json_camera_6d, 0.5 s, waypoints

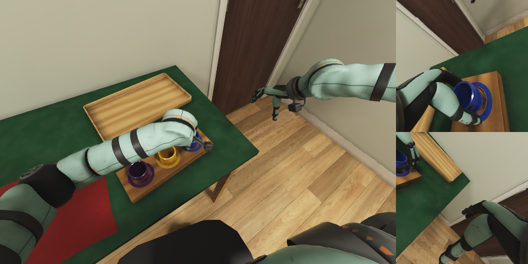R 228 -81 560, -5 58 81, -55 -69 46, 81, tips 13 -10 103, 18 89 104, 3 90 105. L -24 20 566, -5 58 81, -19 79 -58, 67, tips 12 1 105, 18 -79 106, 3 -79 106. Base. Camera 532, 5 -58 -81
{"right": {"position": [0.228, -0.081, 0.560], "rotation": [-0.831, 0.426, -0.357, -0.554, -0.691, 0.464], "gripper": 0.081, "thumb": [0.013, -0.010, 0.103], "index": [0.018, 0.089, 0.104], "middle": [0.003, 0.090, 0.105]}, "left": {"position": [-0.024, 0.020, 0.566], "rotation": [0.980, 0.187, -0.074, -0.195, 0.791, -0.580], "gripper": 0.067, "thumb": [0.012, 0.001, 0.105], "index": [0.018, -0.079, 0.106], "middle": [0.003, -0.079, 0.106]}, "base": [0.000, 0.000, 0.000]}

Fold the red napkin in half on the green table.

{"right": {"position": [0.227, -0.080, 0.559], "rotation": [-0.831, 0.427, -0.356, -0.554, -0.691, 0.464], "gripper": 0.081, "thumb": [0.013, -0.010, 0.103], "index": [0.018, 0.089, 0.104], "middle": [0.003, 0.090, 0.105]}, "left": {"position": [-0.081, -0.009, 0.509], "rotation": [0.994, 0.106, -0.016, -0.095, 0.806, -0.584], "gripper": 0.058, "thumb": [0.013, -0.008, 0.105], "index": [0.017, -0.074, 0.106], "middle": [0.003, -0.076, 0.106]}, "base": [0.000, 0.000, 0.000]}
